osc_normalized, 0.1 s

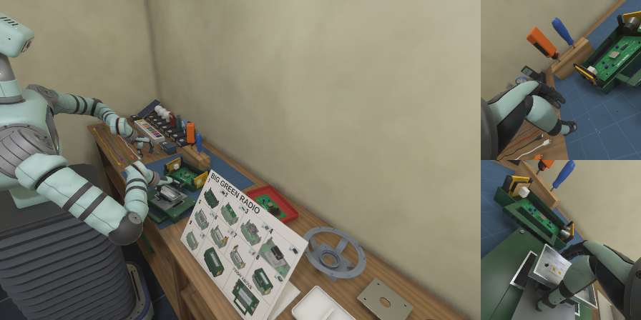R 408 -93 52, 11 1 -99, 99 13 11, 79, tips 13 -11 103, 18 79 105, 3 82 105. L 392 188 122, 0 0 -100, -94 -34 0, 38, tips 12 -14 105, 18 -65 106, 3 -64 105. Base. Camera 198 -950 738, 48 71 -51, 84 -54 4

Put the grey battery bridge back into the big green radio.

[0.000, 0.000, 0.000, 0.000, 0.000, 0.000, -0.16, 0.006, 0.069, 0.001, 0.000, -0.045, -0.006, 0.000, -0.025, 0.000, 0.000, 0.000, 0.000, 0.000, 0.000, 0.000, 0.05, 0.000, 0.000, 0.000, 0.000, 0.000, 0.000, 0.000, 0.000, 0.000, 0.000, 0.000, 0.000]
